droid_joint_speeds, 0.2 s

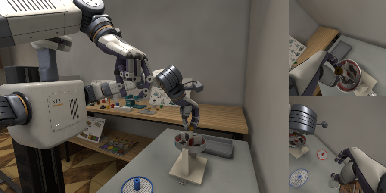R joints 120 39 -82 102 -95 94 -118, 532 -139 351, 0 0 -100, 100 0 0, 38, tips 15 20 124, 24 73 126, 6 73 125, -9 40 66, -21 39 59. L joints 104 14 -97 72 70 -106 111, 653 113 180, 0 -1 -100, -51 -86 1, 21, tips 14 -28 124, 24 -64 125, 6 -64 125, -10 -43 56, -22 -42 51. Torso joints 567. Base. Camera 685 -458 393, -36 92 -15, 93 35 -4

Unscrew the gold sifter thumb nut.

[0.00, -0.01, 0.00, 0.00, 0.00, 0.00, 0.00, 0.60, 0.000, 0.000, 0.000, 0.000, 0.000, 0.000, 0.000, 0.000, 0.000, 0.000, 0.000, 0.000, 0.000, 0.000, 0.000, 0.17, -0.65, -0.67, -1.21, 0.95, -0.36, 1.07, 0.93, 0.000, 0.000, 0.000, 0.000, 0.000, 0.000, 0.000, 0.000, 0.000, 0.000, 0.000, 0.000, 0.000, 0.000, 0.000, 0.001, 0.000, 0.000, 0.00]
